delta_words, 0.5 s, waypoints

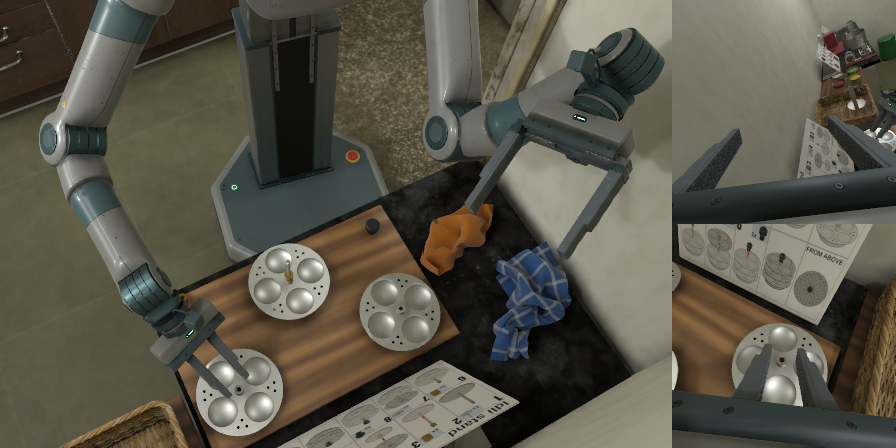R -139 1272 276, 53 73 -44, -63 0 -77, 36. L 267 756 368, -56 29 -77, -67 40 63, 128. Camera 1355, 4 90 43, 100 -4 0

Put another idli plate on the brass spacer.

R right 8 down 40 near 6 close 1 L down 1
